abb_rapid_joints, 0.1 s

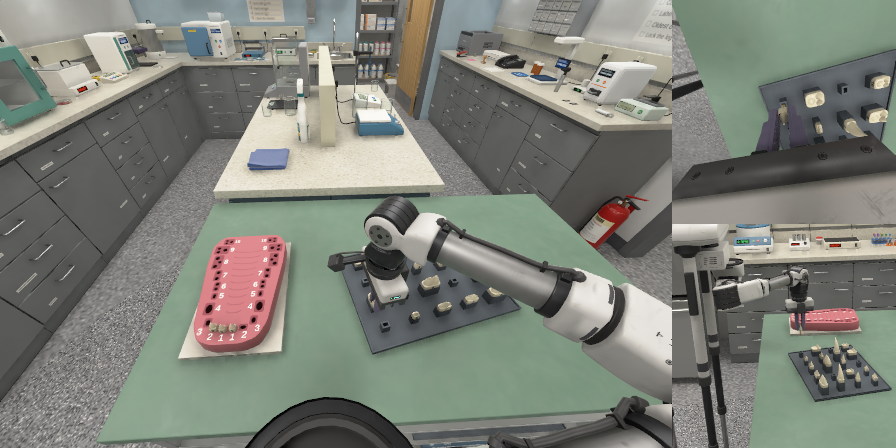R joints 91 99 -81 139 102 -89 -51, 535 -108 131, 1 -1 -100, 98 18 1, 13. Torso joints 670. Base. Head -3 42. Camera 253 -5 609, 74 -4 -67, -6 -100 0
MoveAbsJ [90.7,98.9,-81.0,139.1,101.8,-89.2,-51.3], vmax, fine, tool0;
g_MoveTo 12.8;
Set_torso [670.3];
Set_base [0.0,0.0,0.0];
Set_head [-3.5,42.0];

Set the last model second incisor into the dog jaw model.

MoveAbsJ [81.0,102.2,-78.2,140.8,106.7,-87.8,-37.7], vmax, fine, tool0;
g_MoveTo 0.0;
Set_base [-0.2,0.2,0.0];
Set_head [-3.4,42.0];
